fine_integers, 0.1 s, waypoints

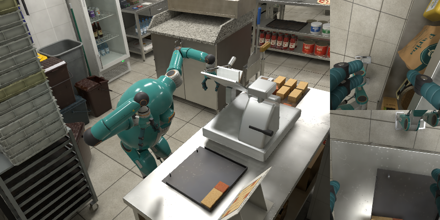R 271 -359 261, 0 0 -100, 0 100 0, 126, tips 0 -75 146, 12 74 147, -12 74 147. L 254 454 98, 0 0 -100, 100 4 0, 62, tips 0 40 145, 12 -39 146, -12 -39 147. Base. Camera 1021 -1235 1190, -48 68 -56, 85 51 -12
27108,-35908,26137,-29,-31412,-27,12610,0,-7491,14558,1151,7366,14673,-1152,7365,14673,25399,45398,9777,21706,22664,21,6199,0,4008,14517,1152,-3898,14643,-1151,-3906,14650,0,0,0

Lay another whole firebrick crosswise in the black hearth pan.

27180,-35832,26148,-29,-31413,-18,12610,0,-7487,14559,1152,7360,14675,-1151,7360,14675,25393,45433,9757,21696,22597,43,6216,0,3952,14521,1152,-3931,14646,-1151,-3938,14653,177,2982,19
